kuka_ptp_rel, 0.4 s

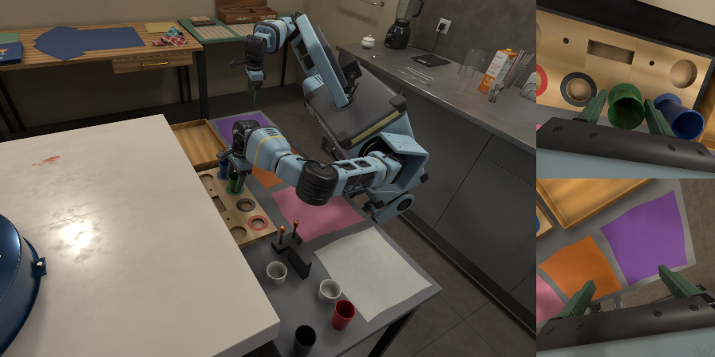R joints 16 134 42 115 133 -85 46, 419 -271 1007, 0 0 -100, 0 -100 0, 110. L joints 138 24 -95 95 89 -87 85, 568 86 861, 20 5 -98, 24 -97 1, 63. Torso joints 263. Base. Camera 726 918 1604, -25 -72 -65, -96 27 7

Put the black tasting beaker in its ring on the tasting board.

L: PTP_REL {A1 0.75, A2 -0.28, A3 0.37, A4 -0.30, A5 0.60, A6 -1.17, A7 -0.70}
L: GRIP(64.5)
